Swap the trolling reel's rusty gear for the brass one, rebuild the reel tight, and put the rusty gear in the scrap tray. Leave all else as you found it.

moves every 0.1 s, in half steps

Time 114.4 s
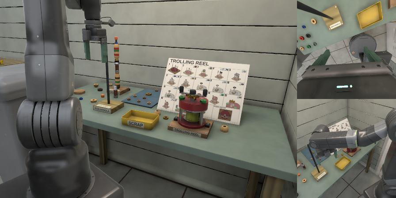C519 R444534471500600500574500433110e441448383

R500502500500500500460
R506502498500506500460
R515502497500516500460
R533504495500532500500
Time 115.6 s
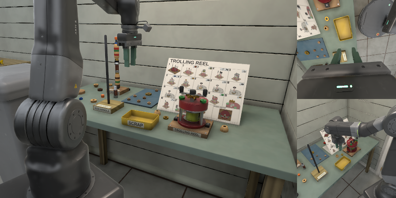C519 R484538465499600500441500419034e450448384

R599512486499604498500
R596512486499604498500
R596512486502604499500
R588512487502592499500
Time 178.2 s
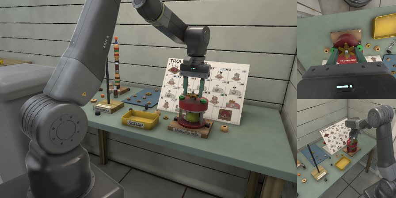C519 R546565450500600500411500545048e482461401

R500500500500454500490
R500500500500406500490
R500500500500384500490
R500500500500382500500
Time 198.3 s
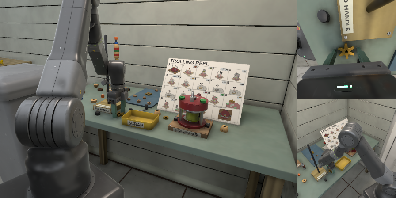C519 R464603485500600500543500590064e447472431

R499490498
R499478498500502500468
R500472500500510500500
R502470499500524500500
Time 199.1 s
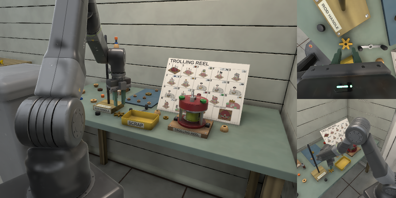C519 R466590484501600500578499563032e448464421

R532438486501608502500
R539442483500608500500
R547450480498608501500
R552454477500608500500
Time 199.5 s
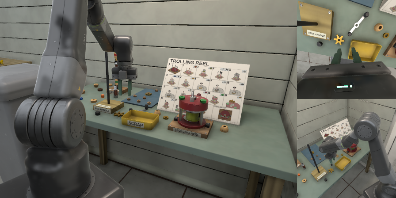C519 R475575480500600500597500477032e451459412

R558460475500608500500
R564464474500608500500
R571470469500608500500
R574474467500608500500
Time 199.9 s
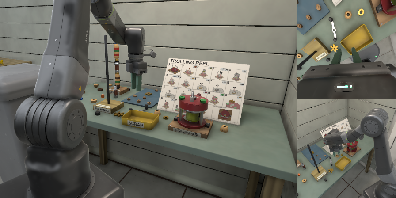C519 R488566475500600500550500413032e456456405

R577476467500608500500
R580476468500608500500
R580478465500608500500
R580480465499608498500
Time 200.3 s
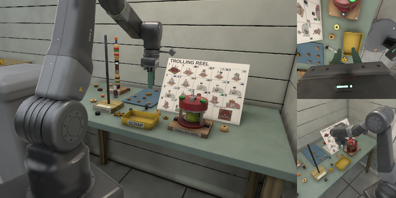C519 R504561469500600500480500402032e462455401

R579480466499608498500
R577482467500608500500
R575484469500608500500
R571490469500608500500
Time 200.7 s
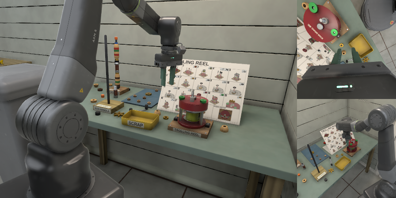C519 R521557461500600500415500447032e469455399

R566496472499606498500
R558502475499600498500
R539510483500580500500
R522518490500558500500
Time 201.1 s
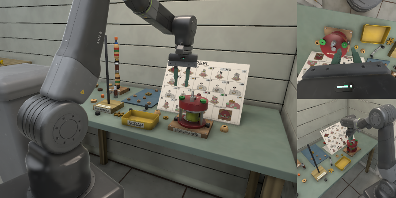C519 R535557455499600500404499527032e475457399

R509526496501532497500
R502536499
R497546499500500500500
R499550498
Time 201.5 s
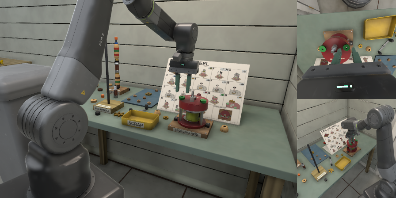C519 R536564455500600500408500540032e477459402

R499540498
R499528498500500500468
hold
R500504500
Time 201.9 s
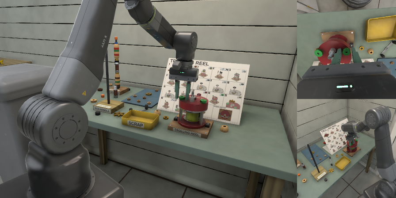C519 R536570455500600500408500540032e479461404

hold
hold
hold
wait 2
R499500498500450500500
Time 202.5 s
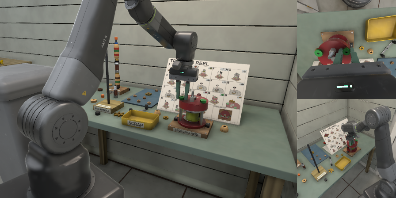C519 R536570455500600500408500540024e479461404

R499500498500400500500
R499500498500382500500
R499500498500380500500
R499500498500380500500
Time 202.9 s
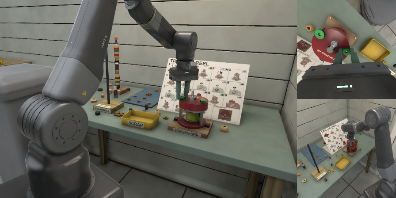C519 R536570455500600500408500461024e479461404

R499500498500382500500
R499500498500382500500
R499500498500380500500
R499500498500380500500
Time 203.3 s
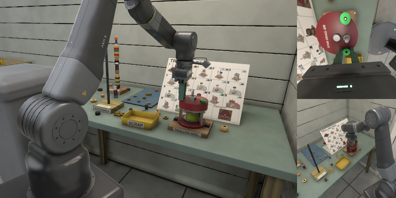C519 R536570455500600500473500404024e479460404

R499500498500380500500
R499500498500380500500
R499500498500382500500
R499500498500382500500
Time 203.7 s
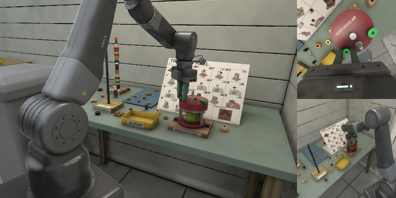C519 R536570455500600500558500419024e479460404

R499500498500380500500
R499500498500380500500
R499500498500380500500
R499500498500380500500
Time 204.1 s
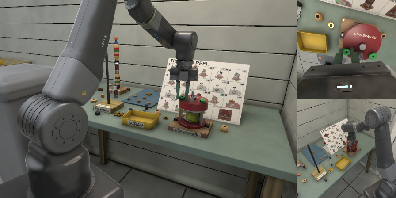C519 R536570455500600500600500495024e479460404

R499500498500380500500
R499500498500382500500
R499500498500382500500
R499500498500380500500
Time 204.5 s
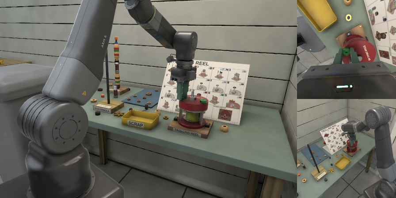C519 R536570455500600500566500575024e479460404

R499500498500380500500
R499500498500380500500
R499500498500380500500
R499500498500380500500
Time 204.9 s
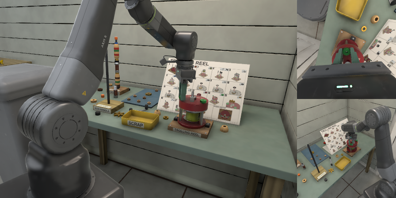C519 R536570455500600500482500598024e479460404

R499500498500390500510
R499500498500432500509
R499500498500474500500
hold
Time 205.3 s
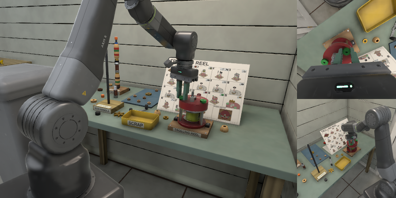C519 R536570455500600500435500576024e479460404

hold
R500502500
hold
hold
hold
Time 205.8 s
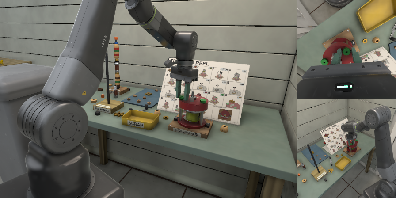C519 R536570455500600500434500575033e479461404

R499502498500550500500
R499502498500600500500
R499500498500618500500
R500500500500618500500
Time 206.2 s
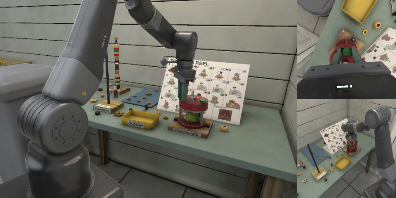C519 R536570455500600500487500599033e479460404

R500500500499618498500
R500502500499618498500
R497502499500620500500
R499502498502620499500
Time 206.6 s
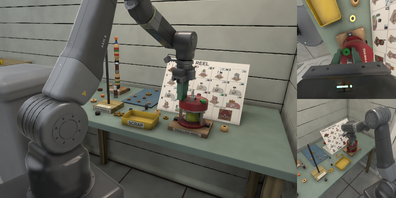C519 R536570455500600500569500572033e479461404

R499500498502618499500
R499500498500618500500
R500502500500618500500
R500502500500618500500
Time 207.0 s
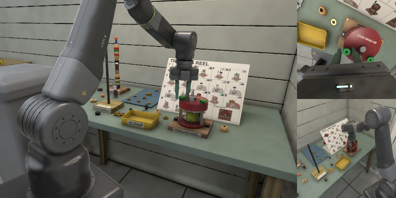C519 R536570455500600500600500491033e478460404

R499500498501620502500
R499500498500620500500
R500502500500618500500
R500502500500618500500
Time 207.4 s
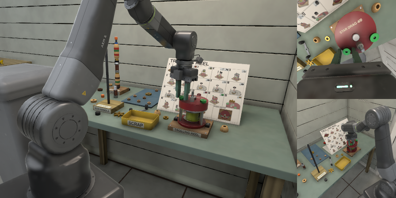C519 R536570455500600500556500417033e478460404

R499502498502618499500
R499500498502618499500
R500500500500620500500
R500502500500620500500
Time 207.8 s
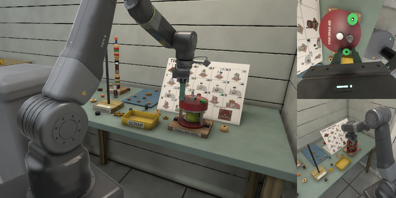C519 R536570455500600500470500405033e478460404

R499502498500618500500
R499500498502618499500
R500500500502618499500
R500502500500618500500
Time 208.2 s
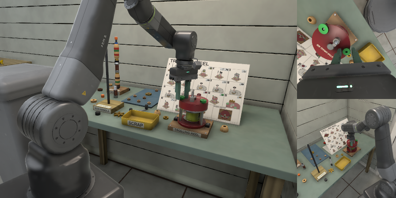C519 R536570455500600500407500464033e478460404

R499502498500620500500
R499502498500612500467
R499500498502572499500
R500502500502522499500
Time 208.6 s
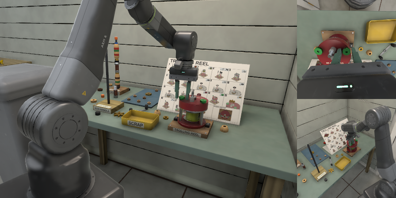C519 R536570455500600500407500537033e478460404

R500500500500458500500
R499502498498406501500
R499500498500384500500
R499500498500380500500
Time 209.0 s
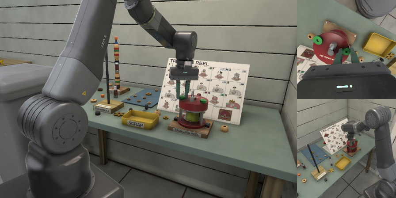C519 R536570455500600500402500483024e478460404

R499500498500380500500
R499500498500382500500
R499500498500382500500
R500500500500380500500
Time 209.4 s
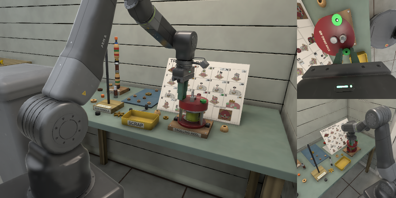C519 R536570455500600500452500412024e478460404

R500500500500380500500
R500500500500380500500
R500500500499380498500
R500500500499382498500
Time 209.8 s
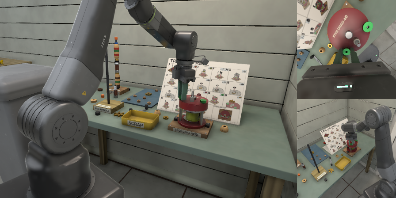C519 R536570455500600500539500408024e478460404

R500500500500382500500
R500500500500380500500
R500500500499380498500
R500500500499380498500
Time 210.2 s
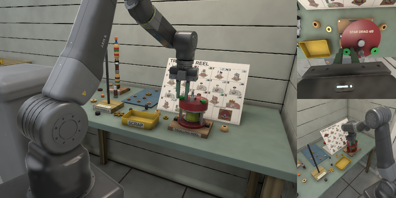C519 R536570455500600500596500473024e479460404

R500500500499380498500
R500500500500380500500
R500500500500380500500
R500500500500382500500
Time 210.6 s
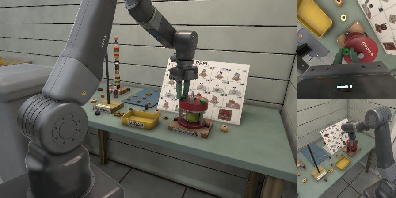C519 R536570455500600500581500559024e479460404

R500500500500382500500
R500500500500380500500
R499500498500380500500
R499500498500380500500
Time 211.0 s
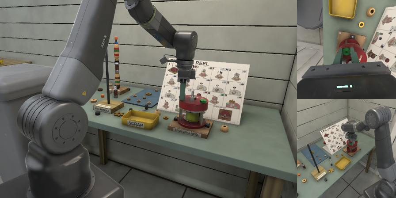C519 R536570455500600500505500600024e479460404

R499500498500380500500
R499500498500390500510
R499500498500430500509
hold
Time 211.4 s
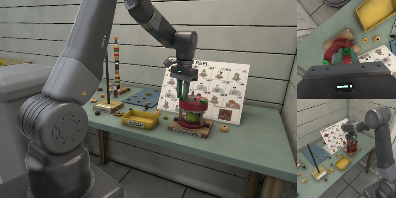C519 R536569455500600500436500577024e478460404

hold
hold
R500502500
hold
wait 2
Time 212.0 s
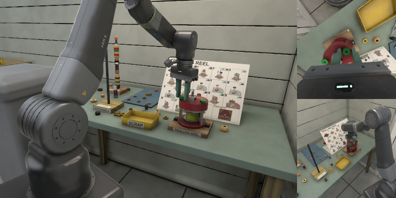C519 R536569455500600500435500576033e478460404

R499502498500548500500
R499502498500598500500
R499502498500618500500
R497500499500618500500
